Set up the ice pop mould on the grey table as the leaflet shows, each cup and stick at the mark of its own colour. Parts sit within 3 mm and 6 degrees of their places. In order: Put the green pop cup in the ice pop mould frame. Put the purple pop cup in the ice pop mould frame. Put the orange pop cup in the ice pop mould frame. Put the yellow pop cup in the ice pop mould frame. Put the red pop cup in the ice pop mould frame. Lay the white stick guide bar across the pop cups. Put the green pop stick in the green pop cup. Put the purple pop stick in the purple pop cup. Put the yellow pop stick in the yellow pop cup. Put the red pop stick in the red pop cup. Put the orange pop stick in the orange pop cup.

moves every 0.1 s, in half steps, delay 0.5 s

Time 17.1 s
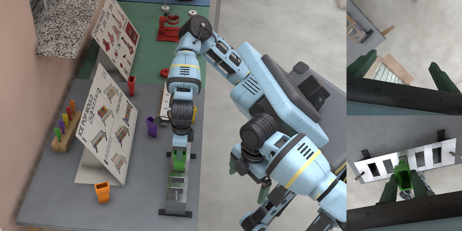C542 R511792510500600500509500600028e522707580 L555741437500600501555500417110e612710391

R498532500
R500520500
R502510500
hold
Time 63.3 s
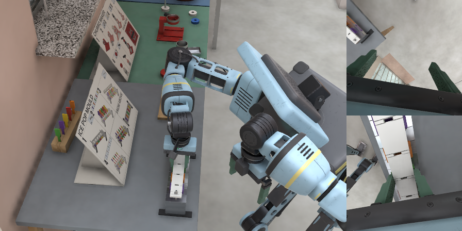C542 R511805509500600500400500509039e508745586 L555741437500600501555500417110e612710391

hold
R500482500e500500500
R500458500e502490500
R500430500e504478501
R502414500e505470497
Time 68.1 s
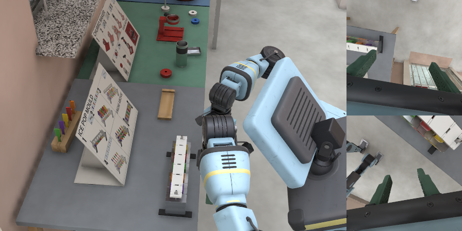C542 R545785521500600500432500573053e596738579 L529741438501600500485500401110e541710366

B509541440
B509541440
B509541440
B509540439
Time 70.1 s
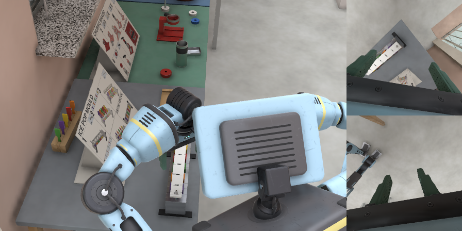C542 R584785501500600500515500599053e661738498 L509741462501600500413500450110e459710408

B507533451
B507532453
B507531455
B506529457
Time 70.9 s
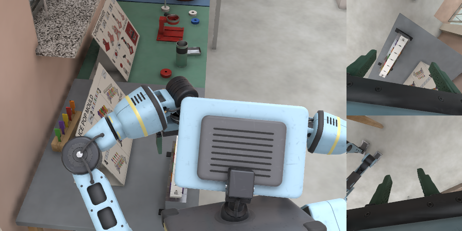C542 R591785487500600500544500590053e663738460 L508741473501600500402500479110e444710437

B505524465
B505522467
B504521470
B504519472
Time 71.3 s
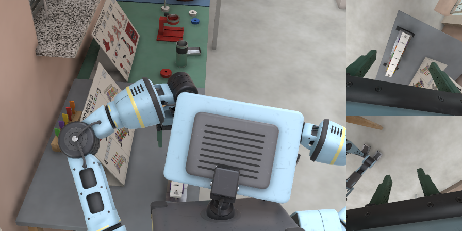C542 R593785481500600500556500583053e661738445 L509741478500600499400500492110e441710450

B503518473
B503517475
B503515478
B503514480
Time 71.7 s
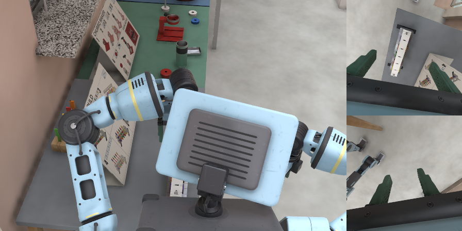C542 R594785476500600500564500577053e657738433 L509741481500600499400500503110e439710461

B502512482
B502510484
B502509487
B501508489
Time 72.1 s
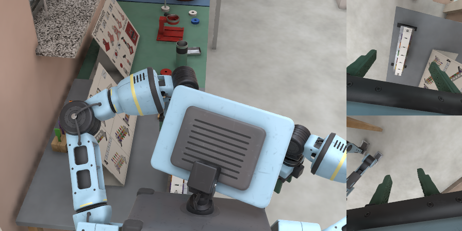C542 R594785472500600500570500571053e654738423 L510741484500600499401500511110e438710470

B501506492
B501504494
B500502496
R502500500
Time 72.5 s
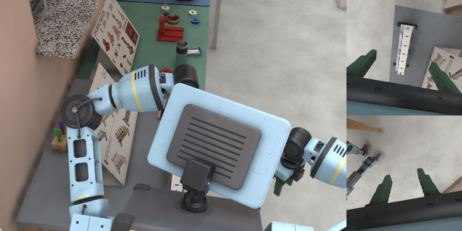C542 R594785469500600500574500567053e651738417 L511741486500600499401501516110e439710476

hold
hold
hold
L488502508500496500460
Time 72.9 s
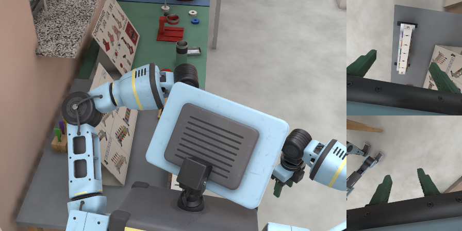C542 R594785468500600500576500565053e649738415 L511741487500600499402501519110e439710478

L472504515500490500460
L447508528500480500460
L426510540500472500460
L412512547500466500460e429516489
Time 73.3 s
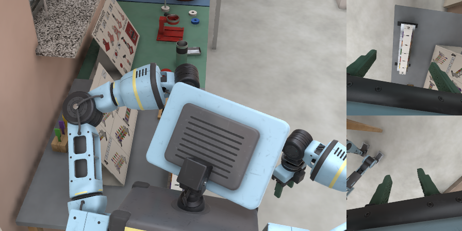C542 R594785467500600500576500565053e649738414 L512741487500600499402500519110e439710479

L408514548500466500465e428518485
L408512550500466500500e432520484
L407512552500464502500e438522483
L406512550500464502500e443522482
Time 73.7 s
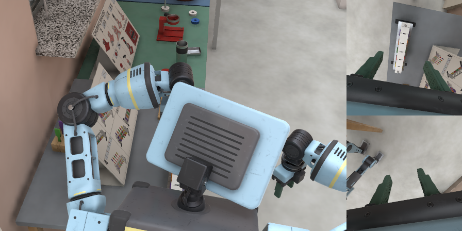C542 R594785467500600500576500565053e649738414 L506742490500600500401500512077e433711479

L406514550502464500500e447522481
L408514550502464500500
L408512550500464500500
L408512550500464502500
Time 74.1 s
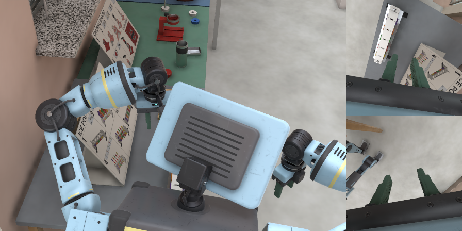C542 R594785467500600500576500565053e649738414 L486745500501600499401501486028e418716476

L405514552500466502500
L406514550502466502500e473514484
L408514550502464500500e478512487
L408512550502464500500e485510493
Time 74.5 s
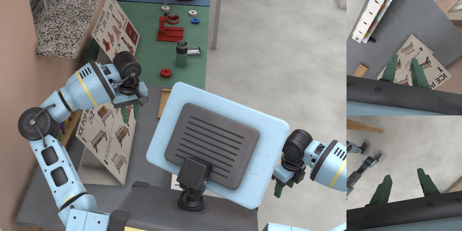C542 R594785467500600500576500565053e649738414 L466748511501600500409501460028e406721472

L407514552500464500500e491510496
L407512552502466502500
L407512552502466502500
L408514550502464502500
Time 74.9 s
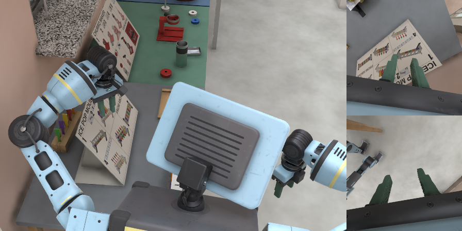C542 R594785467500600500576500565053e649738414 L445751522500600499422500437028e399725469

L408516550502464500500
L412526549502466500500
L416540548502468502500
L430560540502474502500
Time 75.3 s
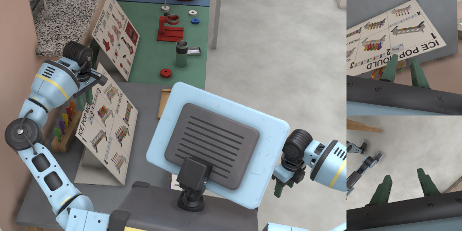C542 R594785467500600500576500565053e649738414 L425754533501600499442500418028e397728468

L446578534502480502500
L464592523502486500500
L481600512
L493600505500498500500
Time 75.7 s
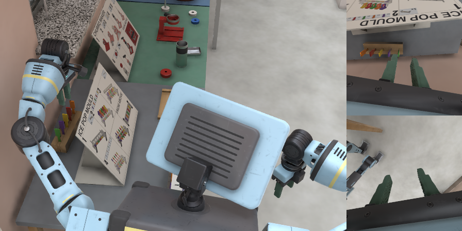C542 R594785467500600500576500565053e649738414 L405758544501600500466500406028e400729472

L500592502
L502568502e488522491
L502542500
L502518500
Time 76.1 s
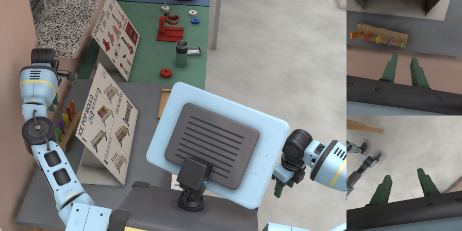C542 R594785467500600500576500565053e649738414 L392774550500600500482500402028e403736476

hold
hold
L500500500
L500502500500500500494
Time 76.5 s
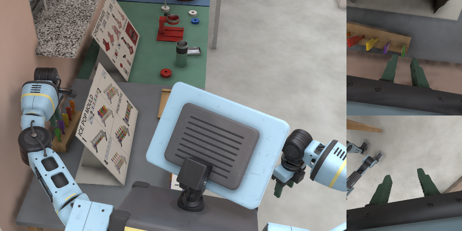C542 R594785467500600500576500565053e649738414 L391793551500600499483499401028e399744475

L498516502
L495530503500498500500
L495540503
L498542502
